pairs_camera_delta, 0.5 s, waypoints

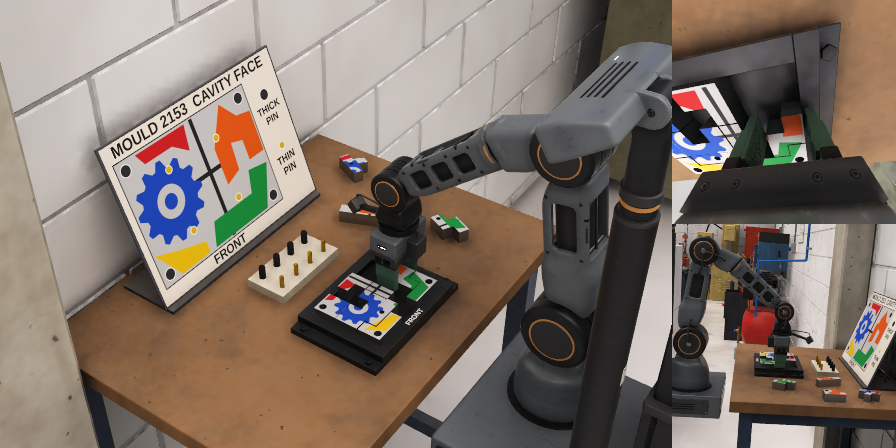R 106 83 1721, 2 79 61, 59 -51 63, 49. Base. Camera 1165, -2 -79 -62

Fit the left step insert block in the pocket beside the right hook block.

position x=+1 y=-16 z=-11 | base forward=+0 left=+0 turn_left=+0.0
